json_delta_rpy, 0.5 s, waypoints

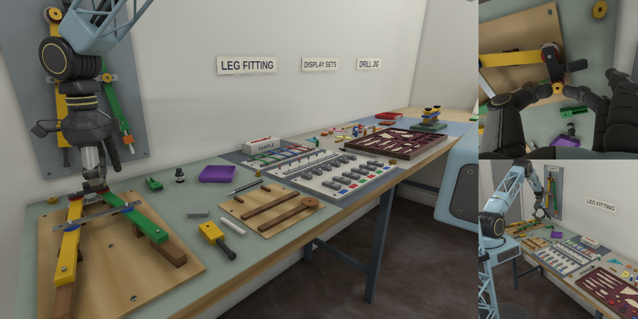R 782 416 62, 3 0 -100, 93 -36 3, 15, tips 0 -21 158, 30 95 176, 0 17 160, -30 98 175. Camera 140 532 297, 71 -63 -33, -67 -74 -4

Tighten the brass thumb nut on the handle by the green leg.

{"arm": {"position": {"x": -1.5, "y": 1.5, "z": -2.0}, "rotation": {"roll": 0.1, "pitch": 0.3, "yaw": -54.3}, "grip": 0.01, "thumb": {"thumb_x": 0.0, "thumb_y": 8.9, "thumb_z": -4.3}, "index": {"index_x": 0.0, "index_y": 0.1, "index_z": -0.1}, "middle": {"middle_x": 0.0, "middle_y": -13.9, "middle_z": -6.3}, "ring": {"ring_x": 0.0, "ring_y": -3.3, "ring_z": 1.4}}}
